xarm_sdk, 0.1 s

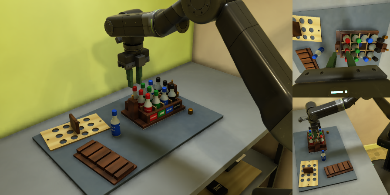R 524 -496 173, 0 -1 -100, -67 -75 1, 30. Base. Camera 396 431 621, 8 -87 -48, -100 -8 -2
arm.set_servo_cartesian([523.8, -496.4, 172.6, 179.7, -0.2, -41.8])
arm.set_gripper_position(234)
base.move(0.0, 0.0, 0.0)

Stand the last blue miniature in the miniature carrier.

arm.set_servo_cartesian([549.2, -448.4, 160.5, 179.9, -0.1, -41.8])
base.move(0.0, 0.1, 0.0)
